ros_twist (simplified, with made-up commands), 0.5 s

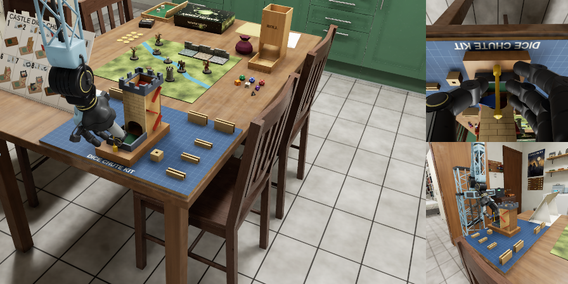R 500 -192 105, 45 -3 -89, 14 99 4, 26, tips 0 -26 176, 30 33 178, 0 23 178, -30 33 178. Base. Camera -424 -832 855, 78 27 -57, 35 -93 5

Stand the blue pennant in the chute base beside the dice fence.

twist: {linear: {x: -0.012, y: 0.003, z: 0.058}, angular: {x: 0.03, y: 0.20, z: 0.00}}
gripper: {position: 0.036}
thumb: {thumb_x: 0.000, thumb_y: 0.000, thumb_z: 0.000}
index: {index_x: 0.000, index_y: -0.007, index_z: 0.000}
middle: {middle_x: 0.000, middle_y: 0.000, middle_z: 0.000}
ring: {ring_x: 0.000, ring_y: -0.007, ring_z: 0.000}
cmd_vel: {linear: {x: 0.000, y: 0.000}, angular: {z: 0.000}}
